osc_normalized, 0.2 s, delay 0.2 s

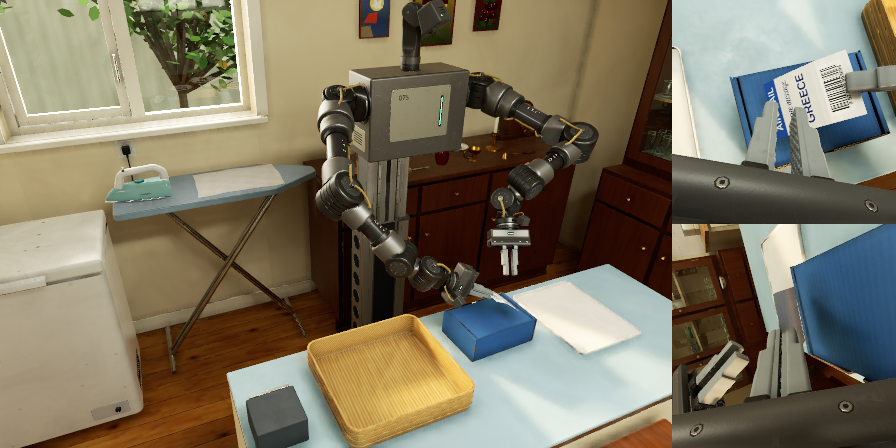R 586 -13 985, 19 89 -42, 1 -43 -90, 0. L 558 82 1019, 59 -26 -77, -40 -92 0, 12. Base. Camera 1467 -809 1795, -83 32 -47, 37 93 -1

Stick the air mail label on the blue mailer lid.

[0.000, 0.000, 0.000, 0.000, 0.000, 0.000, 1.00, 0.000, 0.000, 0.000, 0.000, 0.000, 0.000, 0.77, 0.000, 0.000, 0.000]
